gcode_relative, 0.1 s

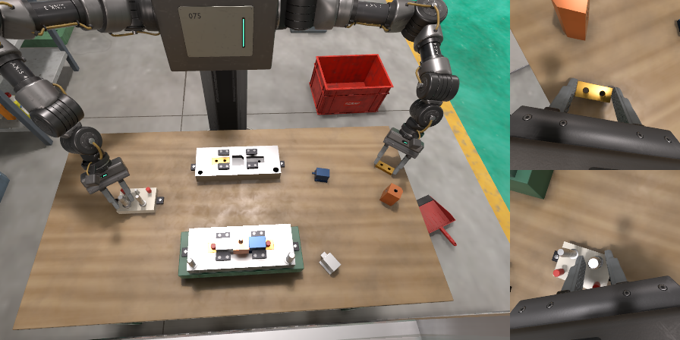R 573 -302 64, 44 24 -87, 49 -87 0, 34. L 472 556 22, 38 -31 -87, -63 -77 0, 59. Camera 926 38 836, -49 7 -87, 7 100 3

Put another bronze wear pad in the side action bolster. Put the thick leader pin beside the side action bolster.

T1 G91 G1 X0.0 Y0.0 Z0.0 A0.0 B0.0 C0.0 S1.2
T2 G91 G1 X0.0 Y0.0 Z0.0 A0.0 B0.0 C0.0 S49.5
